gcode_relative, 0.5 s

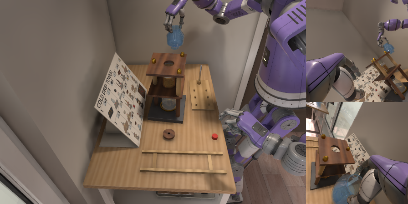R 404 -261 372, -1 0 -100, 78 63 -1, 50, tips 15 13 125, 24 78 125, 7 78 125, -10 43 55. L 234 282 272, 58 -53 -62, -45 42 -78, 34, tips 15 -22 124, 23 -71 126, 6 -71 125, -10 -40 65. Base. Camera 425 774 827, 8 -73 -68, -100 -6 -5

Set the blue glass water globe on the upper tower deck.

T1 G91 G1 X15.6 Y93.0 Z54.2 A0.0 B-0.1 C-0.6 S35.6
T2 G91 G1 X0.0 Y0.0 Z0.0 A0.0 B0.0 C0.0 S33.7
